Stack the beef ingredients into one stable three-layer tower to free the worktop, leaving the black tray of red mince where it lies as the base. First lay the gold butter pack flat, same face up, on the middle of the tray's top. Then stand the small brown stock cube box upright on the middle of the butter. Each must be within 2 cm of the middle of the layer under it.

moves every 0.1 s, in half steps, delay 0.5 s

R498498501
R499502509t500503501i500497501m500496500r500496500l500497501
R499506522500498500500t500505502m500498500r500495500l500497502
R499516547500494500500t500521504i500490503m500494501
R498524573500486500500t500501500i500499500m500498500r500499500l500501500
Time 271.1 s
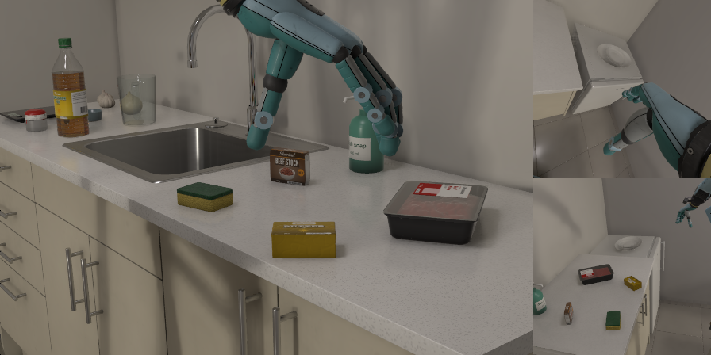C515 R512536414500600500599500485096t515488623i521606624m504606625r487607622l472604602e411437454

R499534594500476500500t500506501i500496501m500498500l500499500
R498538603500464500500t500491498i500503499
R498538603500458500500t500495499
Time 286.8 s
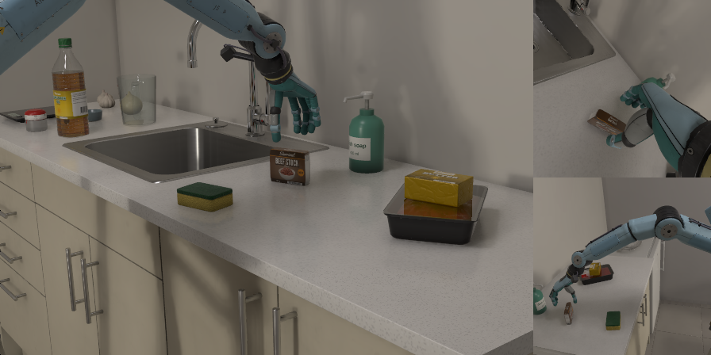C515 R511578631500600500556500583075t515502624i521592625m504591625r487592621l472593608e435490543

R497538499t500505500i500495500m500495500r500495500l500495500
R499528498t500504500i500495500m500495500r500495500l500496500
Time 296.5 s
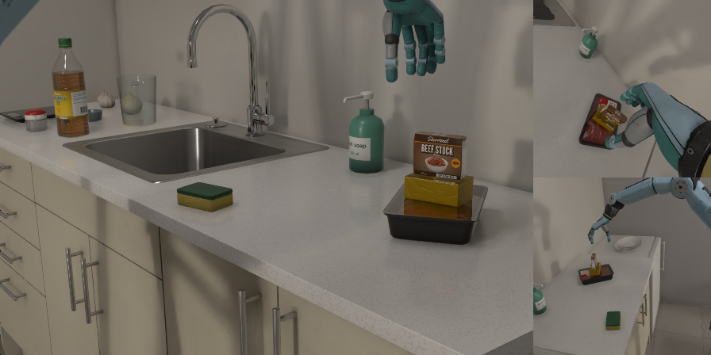C515 R554538547500600499554500584080t515499624i521594625m503594625r488595622l472595607e455463495

hold
hold
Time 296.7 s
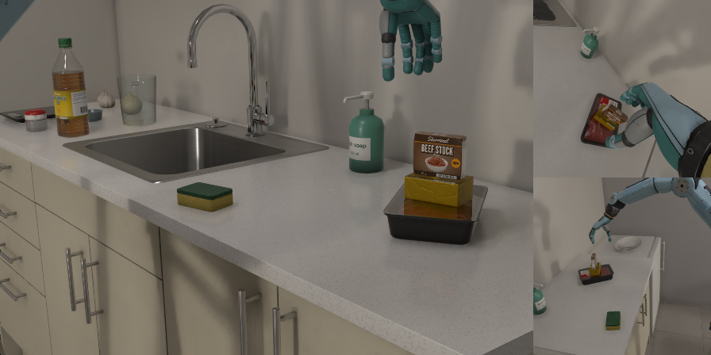C515 R553537547500600499554500584080t515499624i521594625m503594625r488595622l472595607e454462494

hold
hold
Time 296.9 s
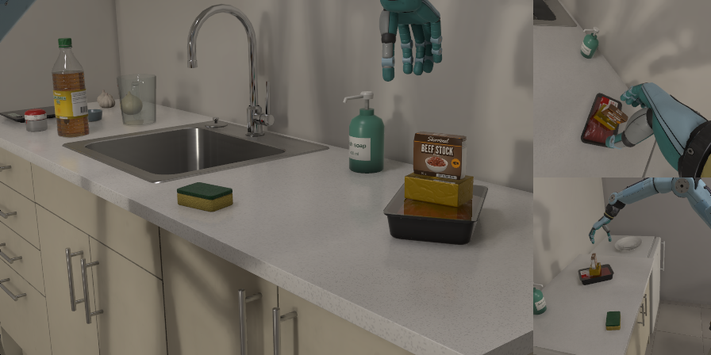C515 R553537547500600499553501584079t515499624i521594625m503594625r488595622l472595607e454462494

hold
hold
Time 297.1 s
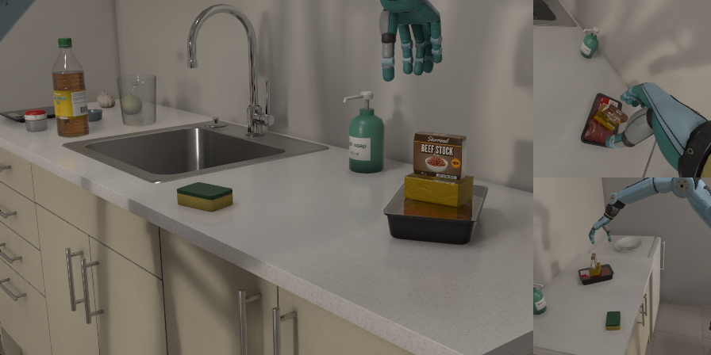C515 R553537547500600499553501584079t515499624i521594625m503594625r488595622l472595607e454462494

hold
hold
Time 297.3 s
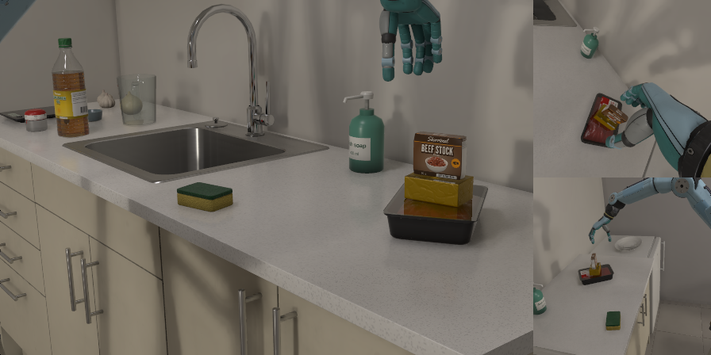C515 R553537547500600499553501584079t515499624i521594625m503594625r488595622l472595607e454462494

done
